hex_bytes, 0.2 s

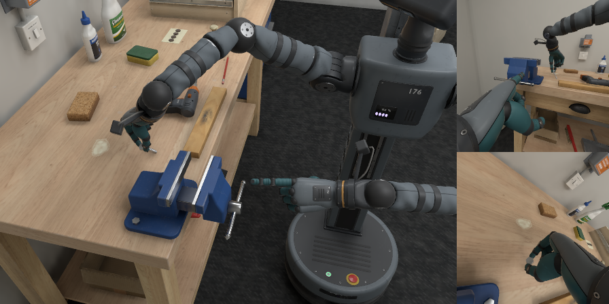R -225 691 741, 8 100 3, -75 4 66, 4, tips 16 33 124, 15 62 126, 6 44 67, -10 42 59, -22 40 54. L 121 718 622, -53 63 58, 85 39 35, 59, tips 20 -19 125, 27 -146 94, 5 -40 64, -10 -38 59, -21 -38 55. Camera 1622, -1 70 72, 100 1 0

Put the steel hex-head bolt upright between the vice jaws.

7987BA75C7D169E713FFF7FF7F38008008008008017FF8138027FF815800800800800800800800800800637800800800800800800800800800800800800800800800
